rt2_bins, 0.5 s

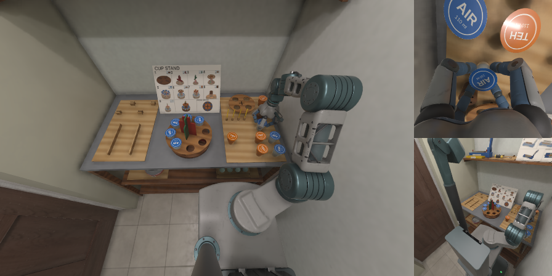R 543 -189 70, 0 0 -100, 50 87 0, 47, tips 0 -32 157, 33 0 157, 0 34 157, -34 0 157. Base. Camera 10 161 730, 54 -1 -84, -2 -100 0

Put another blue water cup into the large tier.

0 127 136 143 128 128 128 204 128 128 128 128 128 128 128 128 128 128 128 128 128 128 128
